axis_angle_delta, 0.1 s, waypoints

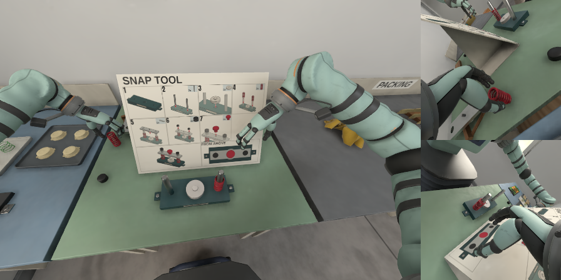R 463 -191 933, 0 0 -100, -24 97 0, 67, tips 12 -1 104, 18 79 106, 4 79 105. L 609 273 856, 0 0 -100, 2 100 0, 45, tips 12 -11 104, 18 -68 105, 3 -68 105. Base. Camera 221 -13 1243, 64 -13 -76, -15 -99 4

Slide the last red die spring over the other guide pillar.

right position: 0.0 0.0 0.0; rotation: 0.42 -0.90 -0.14 0.2; gripper: 6.7; thumb: 0.0 0.0 0.0; index: 0.0 0.0 0.0; middle: 0.0 0.0 0.0
left position: 0.0 0.0 0.0; rotation: 0.03 -0.26 -0.96 0.2; gripper: 1.9; thumb: 0.0 -1.3 0.0; index: 0.0 1.5 0.0; middle: 0.1 1.3 0.0
base: 0.0 0.0 0.0
